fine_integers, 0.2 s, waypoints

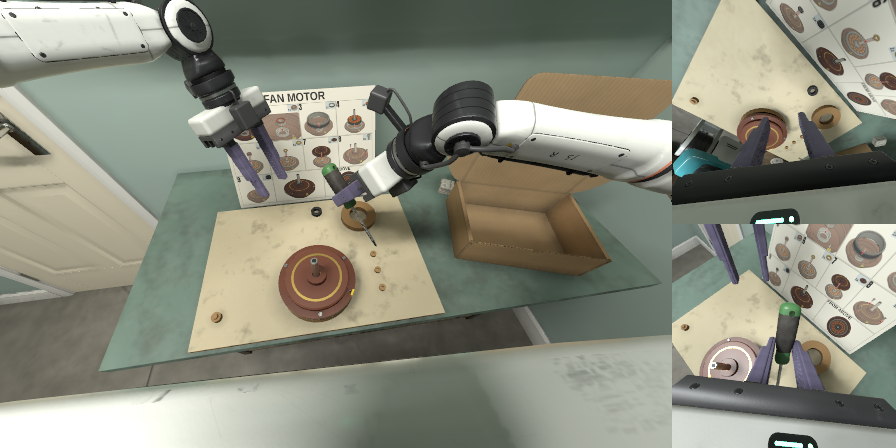R 467 -56 184, 37 44 -82, 67 -74 -10, 30. L 512 100 192, -18 -27 -94, 81 -58 1, 50. Base. Camera 143 -7 531, 58 -5 -81, -9 -100 0
46702,-5571,18394,-25695,-9421,-7555,3013,51238,9950,19200,26216,13499,-4357,5043,0,0,0

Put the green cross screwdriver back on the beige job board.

47952,-10135,15592,-27683,-7146,-5732,0,53189,11323,13547,27308,13453,-2429,5043,-13,-3,1
